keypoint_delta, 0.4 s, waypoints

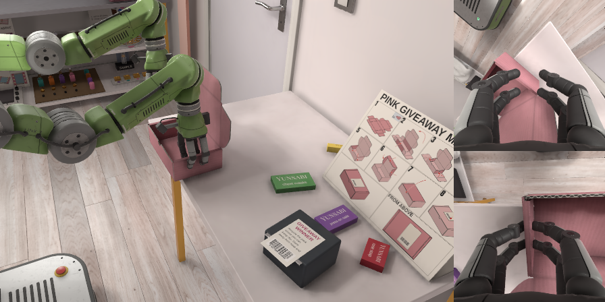R -77 647 861, 7 99 -10, -44 13 89, 3, tips 18 -9 144, 18 10 141, -18 10 142, -18 -9 144. L -184 574 1099, 12 98 -18, 37 12 92, 30, tips 18 23 146, 18 -23 146, -18 -24 146, -18 22 146. Base. Camera 1434, 1 58 82, 100 -2 0

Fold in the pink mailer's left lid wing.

R498508506502498491506499483t500522488i500474486m500473485r500531480 L507479553540488478494500499t500501501i500499501m500500500r500502501 B500500500
